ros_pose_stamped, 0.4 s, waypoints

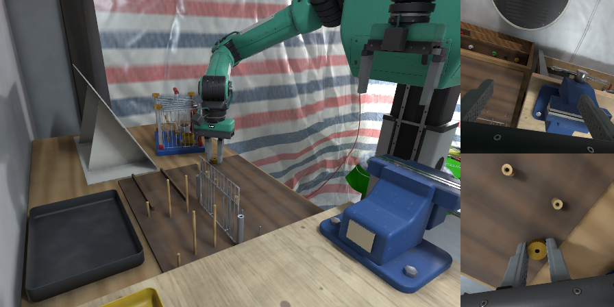R 459 -312 27, 0 1 -100, 61 -79 0, 24. L 323 100 283, 0 0 -100, 0 100 0, 110. Base. Camera 911 373 387, -55 -74 -39, -81 59 2
right_pose: {position: {x: 0.4586, y: -0.3124, z: 0.0269}, orientation: {x: -0.946, y: -0.324, z: -0.001, w: 0.002}}
right_gripper: {position: 0.0238}
left_pose: {position: {x: 0.3232, y: 0.1002, z: 0.2826}, orientation: {x: 0.000, y: -1.000, z: -0.001, w: 0.001}}
left_gripper: {position: 0.1100}
base: {forward: 0.0000, left: 0.0000, turn_left: 0.000}

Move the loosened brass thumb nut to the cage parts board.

right_pose: {position: {x: 0.4586, y: -0.3124, z: 0.0270}, orientation: {x: -0.944, y: -0.329, z: 0.000, w: 0.005}}
right_gripper: {position: 0.0338}
left_pose: {position: {x: 0.3225, y: 0.0992, z: 0.2829}, orientation: {x: 0.000, y: -1.000, z: 0.000, w: 0.000}}
base: {forward: 0.0003, left: -0.0002, turn_left: 0.000}
